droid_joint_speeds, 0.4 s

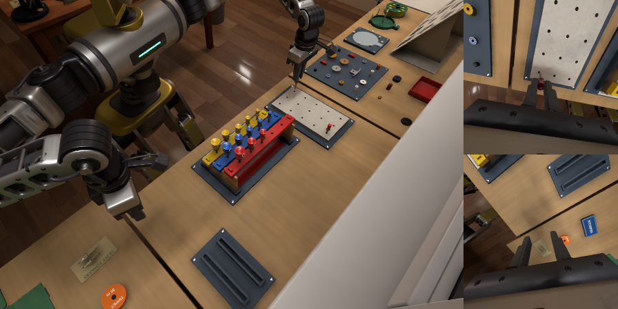R joints 103 74 -83 122 104 -105 -13, 340 -300 1023, 0 0 -100, 90 -44 0, 40. L joints 113 81 -120 112 91 -82 22, 371 389 898, 0 0 -100, -14 -99 0, 14. Torso joints 374. Base. Camera 635 -351 1527, -34 44 -83, 81 59 -2

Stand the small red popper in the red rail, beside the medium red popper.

[0.00, 0.00, 0.00, 0.00, 0.00, 0.00, 0.00, 0.64, 0.13, -0.48, 0.13, 0.11, 0.28, -0.10, 0.53, 0.93, 0.001, 0.000, 0.000, 0.000]
